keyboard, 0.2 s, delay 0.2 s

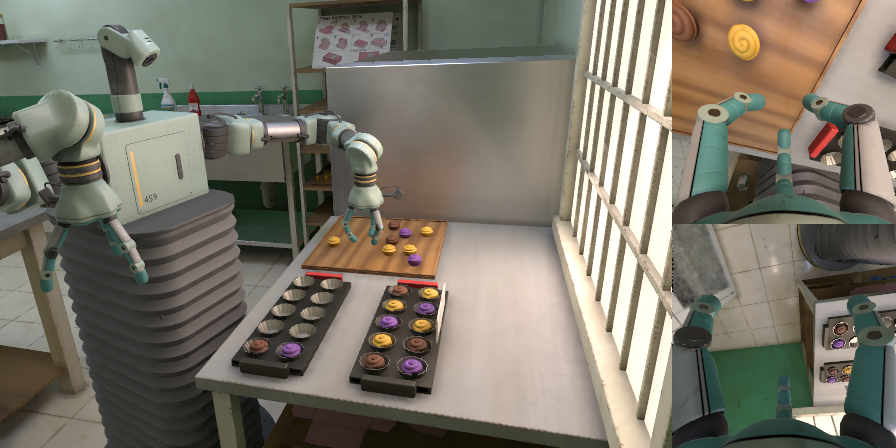R -399 344 757, 0 100 0, 81 0 59, 142, tips 0 -82 147, 71 41 147, -71 41 147. L 57 534 1304, 0 100 0, 56 0 -83, 50, tips 0 33 147, 28 -16 147, -29 -17 147. Base. Camera 623, -2 35 94, 100 5 0

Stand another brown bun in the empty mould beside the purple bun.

L> d24 f2 w40 q2
